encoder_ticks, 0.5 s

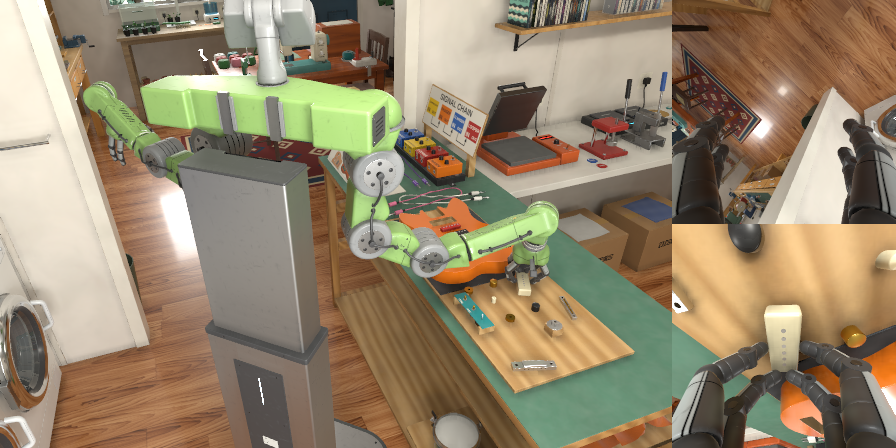R joints 53 -6 53 58 158 119 -15, 422 -522 44, 32 8 -94, -25 97 0, 33, tips 18 -24 146, 18 25 147, -18 9 147, -18 -11 146. L joints 77 37 50 35 163 123 62, 332 791 305, 49 23 -84, -87 19 -45, 126, tips 18 74 147, 18 -74 147, -18 -74 147, -18 74 147. Torso joints 789. Base. Camera -853 -570 966, 76 38 -52, 42 -91 -5
2652,1978,2652,2705,3840,3406,1881,33,18,-24,146,18,25,147,-18,9,147,-18,-11,146,2919,2468,2614,2450,3901,3444,2758,126,18,74,147,18,-74,147,-18,-74,147,-18,74,147,789,0,0,2048

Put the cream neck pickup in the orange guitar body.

2652,1978,2652,2705,3841,3406,1881,15,18,-15,144,18,12,143,-18,-5,142,-18,3,142,2919,2467,2615,2450,3901,3444,2758,126,18,74,147,18,-74,147,-18,-74,147,-18,74,147,789,0,0,2048
